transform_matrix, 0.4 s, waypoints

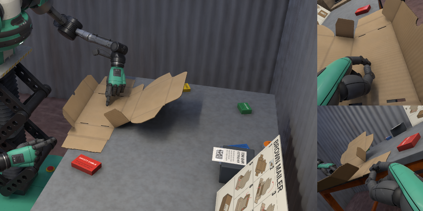R 268 -280 776, 12 96 -24, 97 -6 24, 0, tips 32 78 94, 29 110 121, 5 40 64, -10 37 59, -22 37 55. L 433 95 787, -17 -7 -98, -32 95 -1, 0, tips 33 -78 94, 29 -110 121, 6 -40 64, -10 -38 59, -22 -38 54. Base. Camera 899 -1416 1727, -14 84 -53, 98 19 4
right matrix: -0.217 0.969 0.118 0.268 0.260 -0.059 0.964 -0.280 0.941 0.240 -0.239 0.776; gripper: 0.000; thumb: 0.032 0.078 0.094; index: 0.029 0.110 0.121; middle: 0.005 0.040 0.064; ring: -0.010 0.037 0.059; little: -0.022 0.037 0.055
left matrix: -0.931 -0.324 -0.167 0.433 -0.317 0.946 -0.068 0.095 0.180 -0.011 -0.984 0.787; gripper: 0.000; thumb: 0.033 -0.078 0.094; index: 0.029 -0.110 0.121; middle: 0.006 -0.040 0.064; ring: -0.010 -0.038 0.059; little: -0.022 -0.038 0.054
base: 0.000 0.000 0.000

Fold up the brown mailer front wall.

right matrix: -0.310 0.936 0.165 0.286 0.238 -0.092 0.967 -0.279 0.921 0.339 -0.194 0.730; thumb: 0.033 0.078 0.095; ring: -0.010 0.038 0.058; little: -0.022 0.037 0.056
left matrix: -0.930 -0.311 -0.196 0.427 -0.320 0.947 0.014 0.102 0.182 0.075 -0.980 0.769; thumb: 0.032 -0.078 0.095; index: 0.024 -0.078 0.126
